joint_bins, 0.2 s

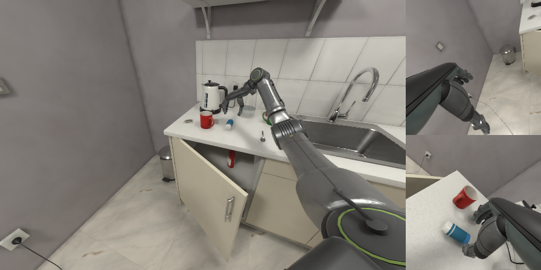R joints 61 51 58 64 -95 -46, 784 -528 1015, 11 -9 -99, 72 69 2, 66, tips 18 14 148, 25 97 150, 5 98 149, -15 98 145, -33 101 130. L joints 24 136 124 119 -55 37, 440 404 1202, 0 0 -100, -100 0 0, 114, tips 18 13 147, 25 -124 148, 5 -124 149, -15 -125 145, -33 -123 122. Torso joints 594. Camera 137 -37 1345, 77 -35 -53, -41 -91 0

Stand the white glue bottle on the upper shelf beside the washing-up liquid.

134 126 117 124 128 119 147 128 128 128 128 128 128 128 128 128 128 128 128 128 128 128 128 128 128 128 128 128 255 128 128 128 128 128 128 128 128 128 128 128 128 128 128 128 128
